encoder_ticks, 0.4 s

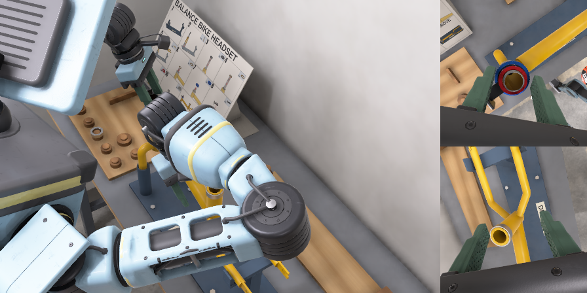R joints 135 45 -97 133 -85 101 16, 382 -219 335, 18 -27 -95, -92 31 -26, 65. L joints 116 33 -80 105 -90 79 12, 510 63 335, 18 -31 -93, -87 -49 0, 46. Torso joints 426. Base. Camera -160 -758 1276, 51 46 -73, 68 -73 2
3589,2561,941,3566,1077,3196,2232,65,3373,2420,1133,3241,1021,2950,2187,46,426,0,0,2048

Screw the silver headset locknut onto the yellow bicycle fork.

3589,2559,941,3565,1077,3197,2233,65,3407,2469,1163,3241,1078,3012,2219,46,426,0,0,2048
